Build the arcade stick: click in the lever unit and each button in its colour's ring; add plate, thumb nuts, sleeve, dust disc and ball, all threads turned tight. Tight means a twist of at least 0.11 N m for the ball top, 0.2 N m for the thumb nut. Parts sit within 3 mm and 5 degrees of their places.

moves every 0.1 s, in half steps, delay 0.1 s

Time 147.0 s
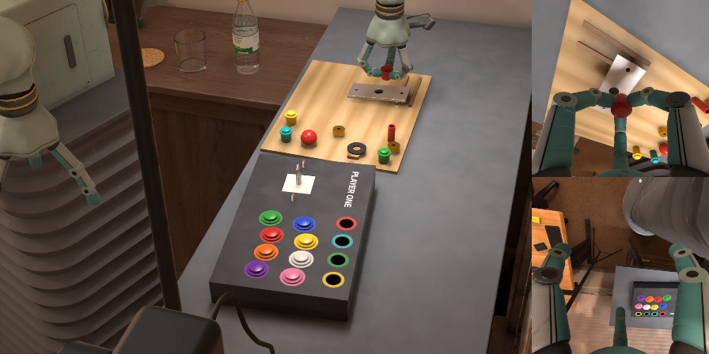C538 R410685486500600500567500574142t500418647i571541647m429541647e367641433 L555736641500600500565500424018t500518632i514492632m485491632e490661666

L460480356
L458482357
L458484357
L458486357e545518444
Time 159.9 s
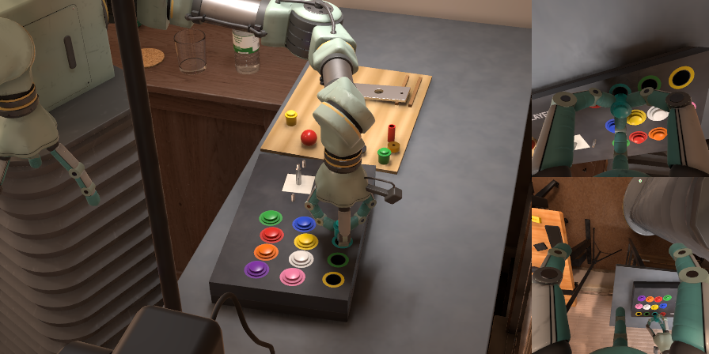C538 R409685486500600500567500574142t500418647i571541647m429541647e367641433 L522735513500600500501500400018t500518632i514492632m485492632e513674584

hold
hold
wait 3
L498496503m508505495
L499496504
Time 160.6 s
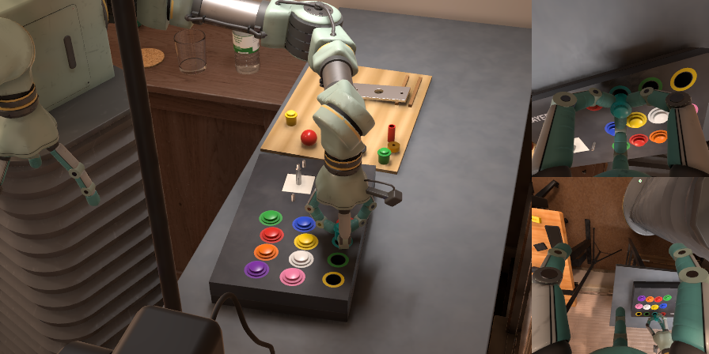C538 R409685486500600500567500574142t500418647i571541647m429541647e367641433 L522736513500600500501500400018t500518632i514492632m485492632e513675584

hold
hold
hold
L499502502t500497498i495504496m506503496
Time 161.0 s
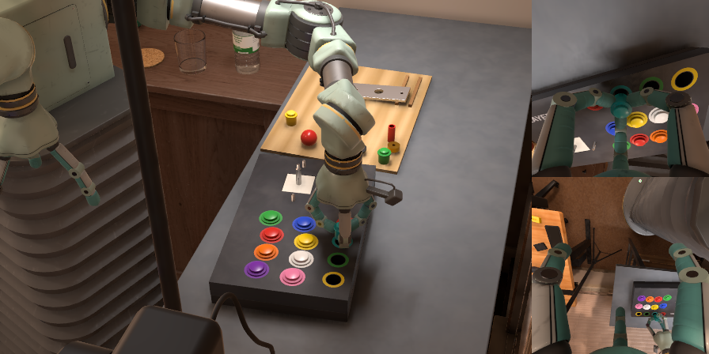C538 R410685486500600500567500574142t500418647i571541647m429541647e367641433 L523735514500600500501500400018t500518632i514492632m485492632e513675584

L499508502t500499499i498501499m502501499
L499516502t500501500i501500500m499500500
L499520502t500502500i501499500m498499500
L499516502t500503500i502498500m497498500
